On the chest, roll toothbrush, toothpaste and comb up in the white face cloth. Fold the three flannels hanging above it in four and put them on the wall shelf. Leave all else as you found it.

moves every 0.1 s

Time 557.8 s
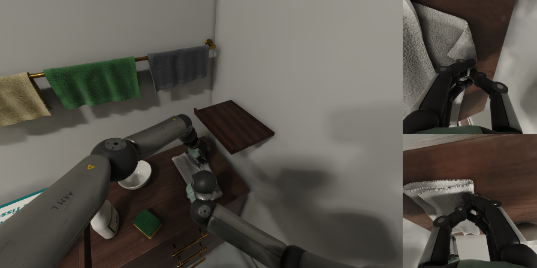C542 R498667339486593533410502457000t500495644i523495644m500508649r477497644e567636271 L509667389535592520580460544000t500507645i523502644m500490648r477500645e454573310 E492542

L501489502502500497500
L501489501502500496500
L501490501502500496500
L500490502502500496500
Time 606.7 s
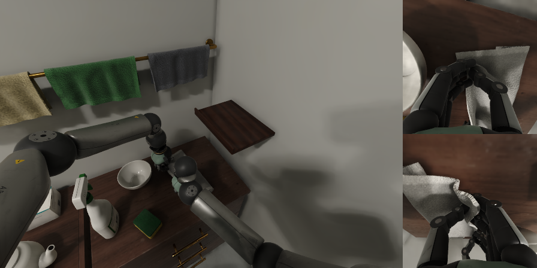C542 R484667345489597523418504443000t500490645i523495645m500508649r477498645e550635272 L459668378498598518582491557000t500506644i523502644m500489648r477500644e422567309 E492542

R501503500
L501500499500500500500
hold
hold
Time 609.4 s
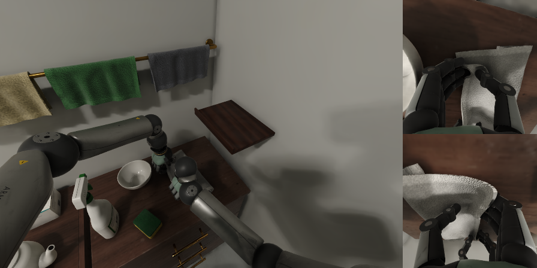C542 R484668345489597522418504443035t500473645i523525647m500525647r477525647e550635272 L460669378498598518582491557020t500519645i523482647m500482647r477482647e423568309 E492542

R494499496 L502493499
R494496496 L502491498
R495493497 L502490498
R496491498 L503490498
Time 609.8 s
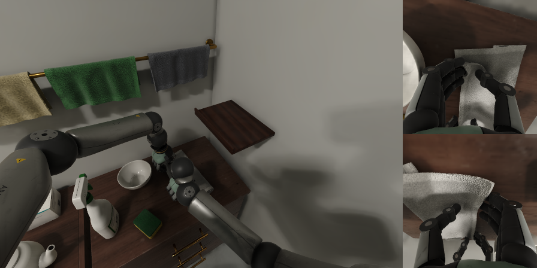C542 R481667344489597522418504443035t500473645i523525647m500525647r477525647e549635273 L460665378498598518582491557020t500519645i523482647m500482647r477482647e422566309 E492542

R498490498 L504490499
R500489499 L503490499
R501489500 L503490499
R501490501 L504490499
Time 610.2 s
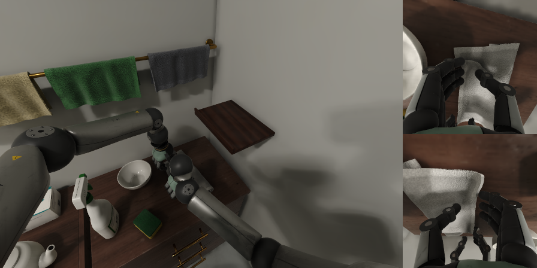C542 R481663344489597522418504443035t500473645i523525647m500525647r477525647e549634275 L462661378498598518582491557020t500519645i523482647m500482647r477482647e422564309 E492542

R501490501 L505491498500500499500
R502490501501500501500 L504491498
R503491501 L503491499
R503492501 L504492499501500500500
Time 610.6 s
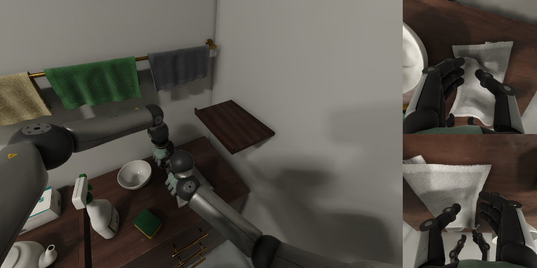C542 R481659345488597523418503443035t500473645i523525647m500525647r477525647e550633276 L463658378499598518582490557020t500519645i523482647m500482647r477482647e422562310 E492542

R503493501 L504494499
R502496501 L502496499
hold
R501499499
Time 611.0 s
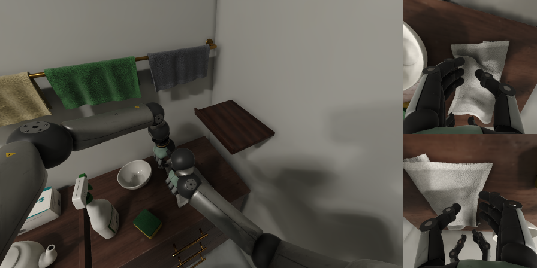C542 R482657346488597523418503443035t500473645i523525647m500525647r477525647e550633277 L464656378499598519582490557020t500519645i523482647m500482647r477482647e422561310 E492542

hold
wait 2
R502499500t500499500i500502500m500502500r500502500 L502499499t500502500i500499500m500499500r500498500
R505499502t500495500i500505500m500505500r500505500 L504499499t500505500i500495500m500495500r500495500
R507498504t500492500i500508500m500508500r500508500 L507499500499500500500t500509500i500492500m500492500r500492500
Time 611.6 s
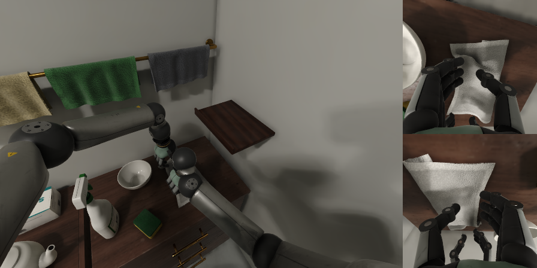C542 R484657346488597523418503443040t500471645i523528647m500528647r477528647e551633277 L465656378499598519582490557025t500522645i523479647m500479647r477479647e423561310 E492542

R509498504501500499500t500489500i500510500m500510500r500510500e503498504 L508499500t500511500i500490500m500490500r500490500
R510498505501499499500t500488500i500511500m500511500r500511500e504498505 L509499500t500512500i500489500m500489500r500489500
R511499505t500487500i500512500m500512500r500512500 L510500501500499500500t500512500i500488500m500488500r500488500
R510499505500500499500t500487500i500512500m500512500r500512500 L510500501499499500500t500512500i500488500m500488500r500488500
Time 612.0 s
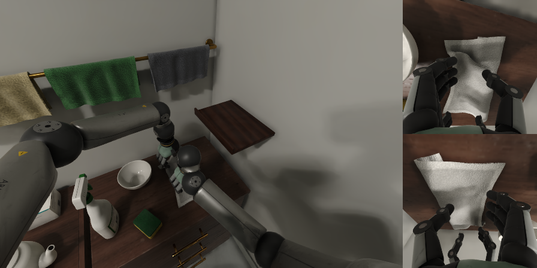C542 R488657349489597523419505442066t500458645i523541647m500541647r477541647e552633278 L469657379499598518581490558051t500535645i523466647m500466647r477466647e427561311 E492542

R510499505 L510499501t500512500i500488500m500488500r500488500
R511499505499500499500 L510499502t500513500i500488500m500488500r500488500
R511500505499499499500 L510500501500499500500
R510499505 L509500501
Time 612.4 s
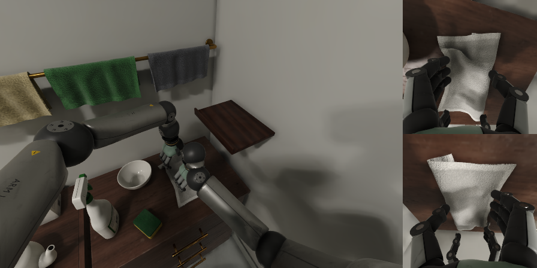C542 R492657352490597522419505441079t500451645i523547647m500547647r477547647e553633278 L474657380499599517581491558076t500547645i523454647m500454647r477454647e432562312 E492542

R510500504 L509500501499500500500
R510501504 L509501502499500500500
R510502505499499499500 L509502502
R510502505 L509503501500499500500
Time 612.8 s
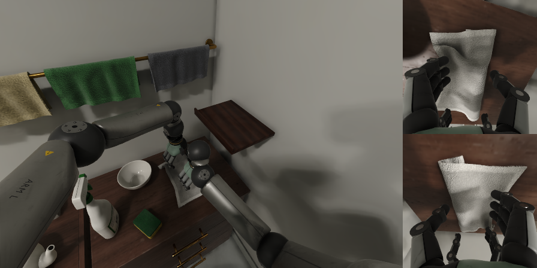C542 R497658354491597521420505441079t500450645i523548647m500547647r477547647e554633278 L478658381499599516581491559078t500549645i523453647m500453647r477453647e438563312 E492542

R510502504 L509503501
R510503504499500499500 L507503501
R509503504 L507503501500500500500
R506503503 L505502501
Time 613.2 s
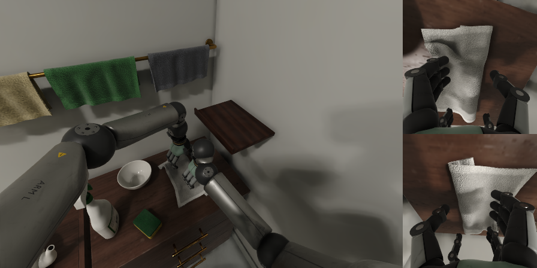C542 R501659356491598520420505440079t500450645i523548647m500547647r477547647e554633277 L481660382499599515580492559079t500549645i523453647m500453647r477453647e444564312 E492542

R505502502 L504501500
L502500500
hold
hold
L499499498
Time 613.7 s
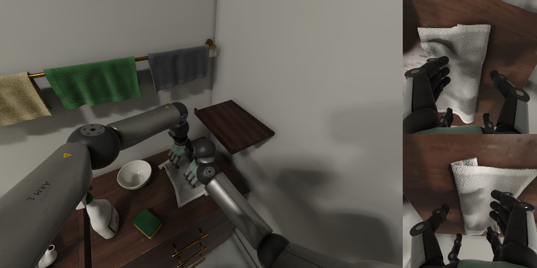C542 R501660357491598520420505440079t500450645i523548647m500547647r477547647e554633277 L482660383499599515580492559079t500549645i523453647m500453647r477453647e446565312 E492542

R500500499
R500502499 L500501498
R500504499499500500500 L500504498
R500506499 L499506498
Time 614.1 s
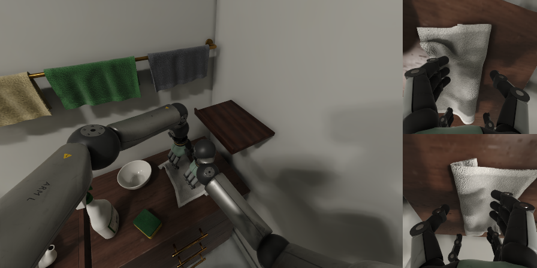C542 R501661357491598520420505440079t500450645i523548647m500547647r477547647e554633277 L482661383499599515580492559079t500549645i523453647m500453647r477453647e446565312 E492542

R500508499499500500500 L499508498
R500509498499500499500 L499510498
R499510499499500499500 L499511498
R499510499499500500500 L499510498
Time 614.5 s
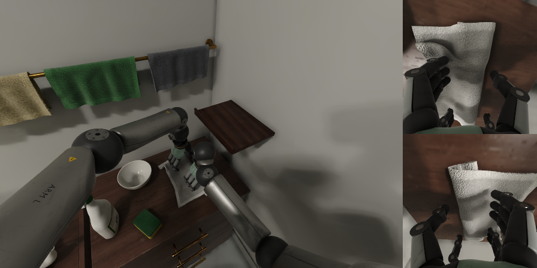C542 R501666357492598518420505440079t500450645i523548647m500547647r477547647e552634275 L481666382499599515580492559079t500549645i523453647m500453647r477453647e447568312 E492542

R499509499499500500500 L499509498
R500507499499500500500 L499507498
R500504499 L499505498
R500502499
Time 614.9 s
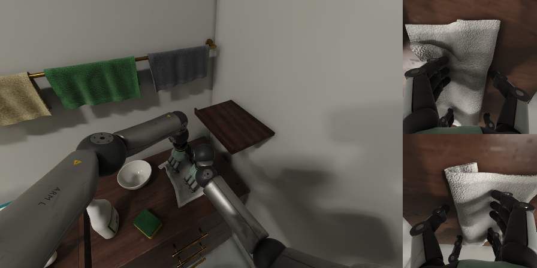C542 R501669357492598516420503440079t500450645i523548647m500547647r477547647e551634274 L481670382499599515580492559079t500549645i523453647m500453647r477453647e448570311 E492542

hold
hold
hold
hold
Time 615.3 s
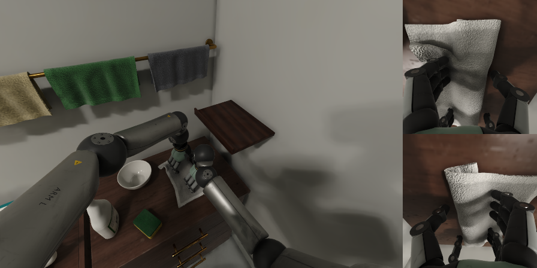C542 R501669357492598516420503440079t500450645i523548647m500547647r477547647e551634274 L481670382499599515580492559079t500549645i523453647m500453647r477453647e448570311 E492542

Rt500505500i500498500m500497500r500497500 L500499498499500500500t500496500i500503500m500503500r500503500
R501499499499500501500t500508500i500494500m500493500r500494500 L500499498499500501500t500492500i500507500m500506500r500506500
Rt500511500i500491500m500490500r500491500 L500500498499500502500t500489500i500510500m500510500r500509500
R500500499499500501500t500510500i500489500m500489500r500489500 L500500499t500490500i500511500m500511500r500511500
